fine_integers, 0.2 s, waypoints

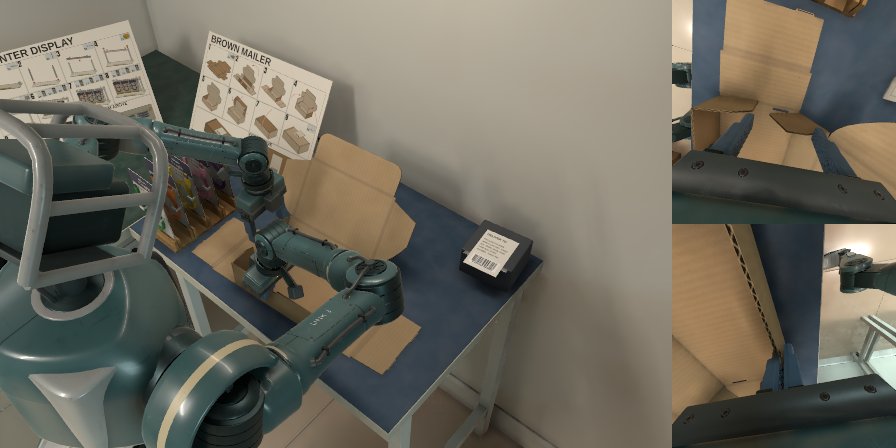R 411 96 45, 0 27 -96, -100 1 0, 3. L 532 196 90, 2 -1 -100, 100 0 2, 81. Base. Camera -162 -605 1158, 53 45 -72, 62 -79 -4
41141,9647,4523,-20656,20870,2865,264,53249,19595,8983,22055,22114,140,8095,0,0,0

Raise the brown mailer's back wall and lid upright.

41056,9716,3823,-20639,20954,2940,26,50724,19611,8783,22154,22181,-48,7996,-10,3,-1
